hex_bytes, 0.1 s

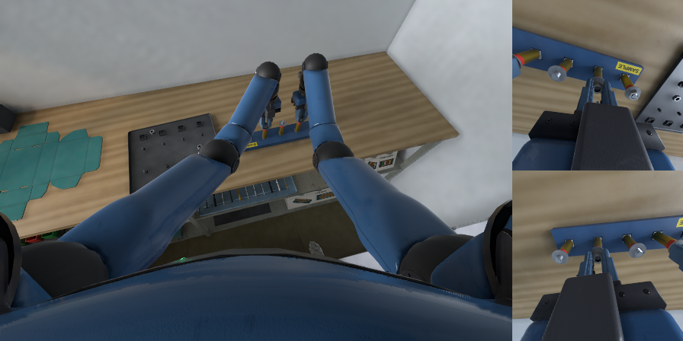R 184 644 594, 0 100 -1, -94 0 -34, 18. L 38 645 557, 0 100 0, -94 0 -34, 18. Base. Camera 756, 0 88 47, 100 0 0

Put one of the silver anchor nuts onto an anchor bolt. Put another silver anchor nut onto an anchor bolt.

7FD80A80080C7EB804ADF800800800800800800ADF800800800
